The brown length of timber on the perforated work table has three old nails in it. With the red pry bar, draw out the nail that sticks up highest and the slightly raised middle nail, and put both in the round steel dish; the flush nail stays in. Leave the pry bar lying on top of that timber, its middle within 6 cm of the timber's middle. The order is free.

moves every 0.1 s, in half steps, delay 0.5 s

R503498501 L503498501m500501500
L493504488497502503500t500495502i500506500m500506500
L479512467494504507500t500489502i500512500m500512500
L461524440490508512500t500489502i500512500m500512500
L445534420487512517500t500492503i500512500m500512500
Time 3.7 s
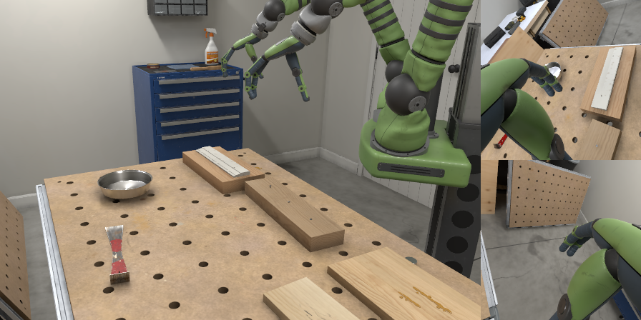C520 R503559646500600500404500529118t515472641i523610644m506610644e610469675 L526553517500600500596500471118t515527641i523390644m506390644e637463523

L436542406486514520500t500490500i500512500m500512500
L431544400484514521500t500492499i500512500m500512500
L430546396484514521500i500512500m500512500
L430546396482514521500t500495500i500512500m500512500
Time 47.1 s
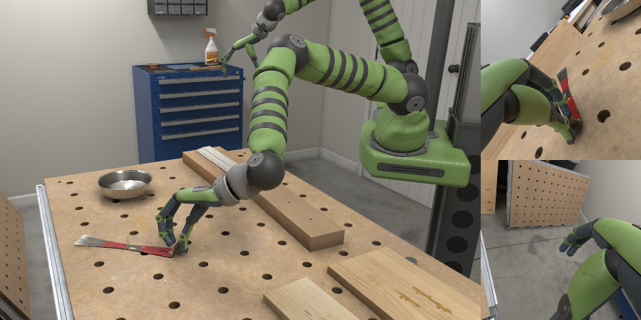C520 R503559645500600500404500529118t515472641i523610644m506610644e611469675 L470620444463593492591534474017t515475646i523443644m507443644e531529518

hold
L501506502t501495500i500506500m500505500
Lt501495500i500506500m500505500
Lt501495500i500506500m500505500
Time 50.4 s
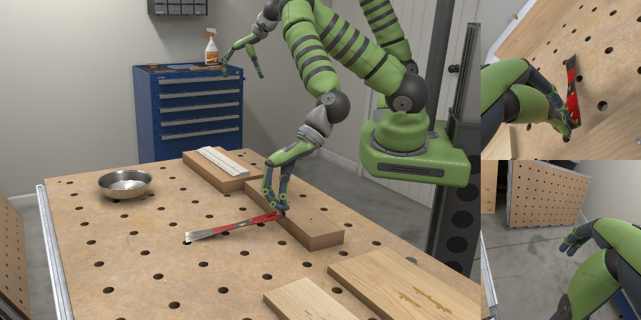C520 R503559646500600500404500529118t515472641i523610644m506610644e610469675 L531607472500598482594507534000t512465646i520454644m508452644e541499562

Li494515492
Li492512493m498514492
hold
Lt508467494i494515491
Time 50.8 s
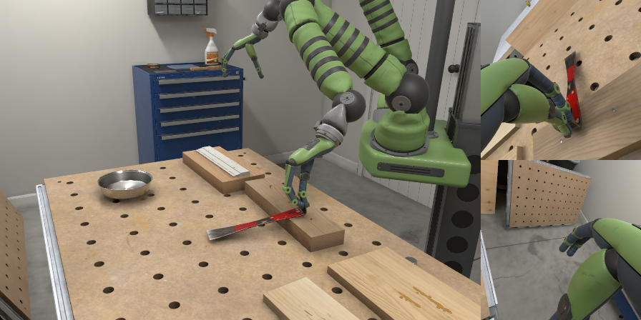C520 R503559646500600500404500529118t515472641i523610644m506610644e610469675 L541609476498598480590510543000t514466646i525455644m508452644e540500565

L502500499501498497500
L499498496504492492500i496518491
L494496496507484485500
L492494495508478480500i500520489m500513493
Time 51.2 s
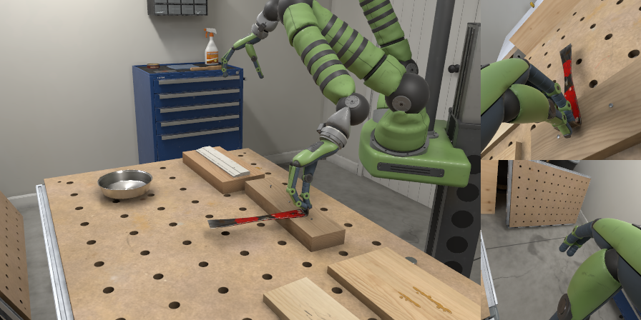C520 R503559646500600500404500529118t515472641i523610644m506610644e610469675 L541609477497598480590511543000t513466646i523455644m506451644e540500565

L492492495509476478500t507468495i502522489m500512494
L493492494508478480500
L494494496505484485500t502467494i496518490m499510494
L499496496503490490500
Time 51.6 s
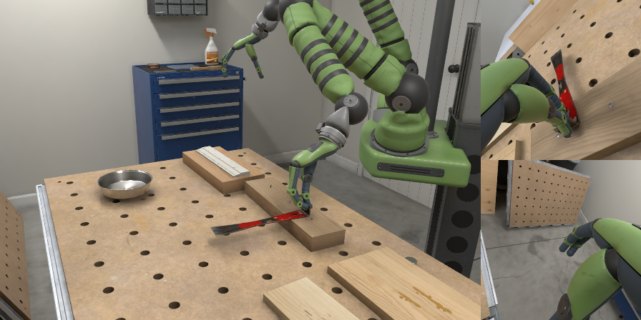C520 R503559646500600500404500529118t515472641i523610644m506610644e610469675 L541609476500598481589509545000t513466646i516453644m505452643e540500566

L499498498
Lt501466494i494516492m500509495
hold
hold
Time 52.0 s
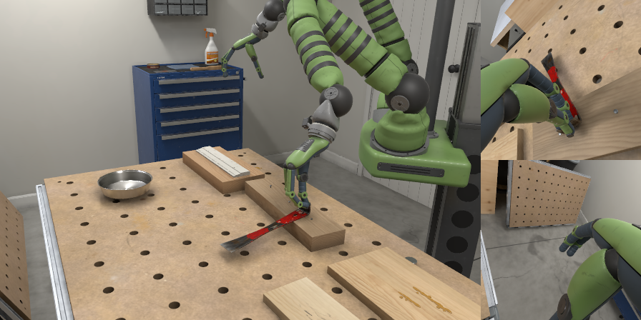C520 R503559646500600500404500529118t515472641i523610644m506610644e610469675 L541608476514598487582496557000t517466647i523454645m506454643e544496569

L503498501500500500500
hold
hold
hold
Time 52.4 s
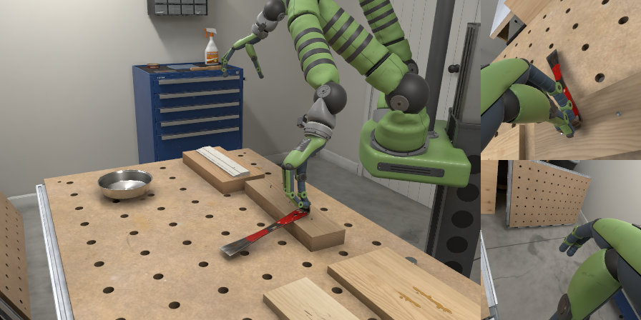C520 R503559646500600500404500529118t515472641i523610644m506610644e610469675 L540608475517598488580493559000t516467647i527455644m506454643e546494569

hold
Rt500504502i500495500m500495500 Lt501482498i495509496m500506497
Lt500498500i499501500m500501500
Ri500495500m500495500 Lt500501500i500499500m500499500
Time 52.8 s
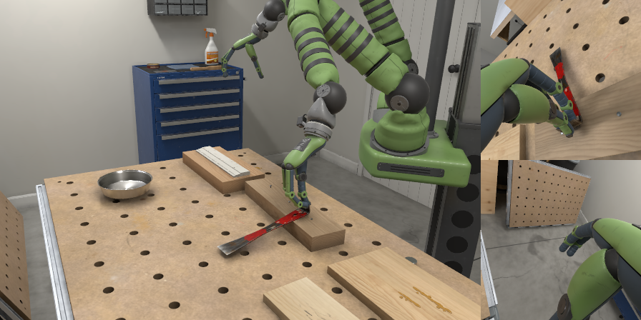C520 R503559646500600500404500529118t515472641i523610644m506610644e610469675 L540607475517598488580493560000t516466647i527454644m506453643e546494569

Rt500505501i500495500m500495500 Lt500501500i501499500m500499500
Rt500506501i500495500m500495500 Lt500501500i500498499m500498499
Rt500506500i500495500m500495500 Lt500502500i500497499m500498499
Rt500504500i500495500m500495500 Lt500507500i500492499m500494500
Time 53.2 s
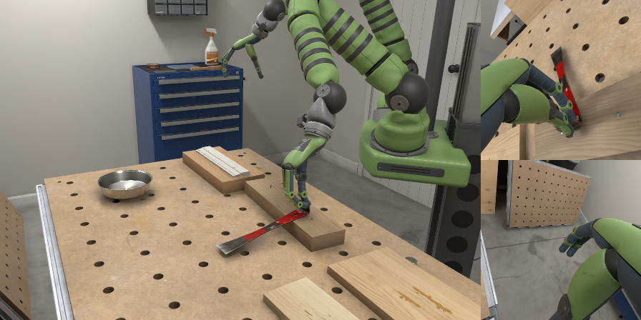C520 R503559646500600500404500529116t515476642i523606644m506607644e610469675 L540607475517598488580493559000t515467647i526454645m506452644e546494570

Rt500503501i500495500m500495500 Lt500508500i499490499m500494500
Rt499503502i500495500m500495500 Lt500504500i498494500
Rt500503499i500495500m500495500 Lt500499499i497499500m500499500
Rt500501501i500495500m500495500 Lt500497500
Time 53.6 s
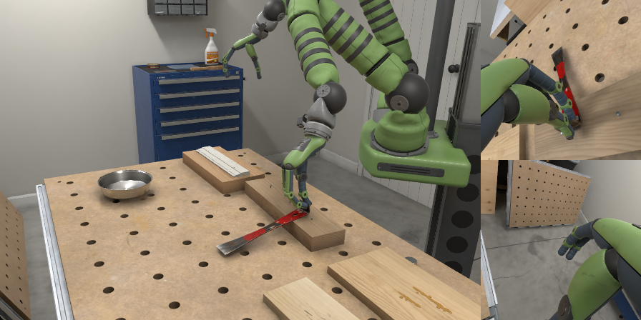C520 R503559646500600500404500529103t515482643i523600644m506601644e610469675 L540608475517598488580493559004t515470647i527451644m506449643e546494569

Rt500502500i500495500m500495500
Rt500504499i500495500m500495500
Rt500506498i500495500m500495500
Rt500506499i500495500m500495500
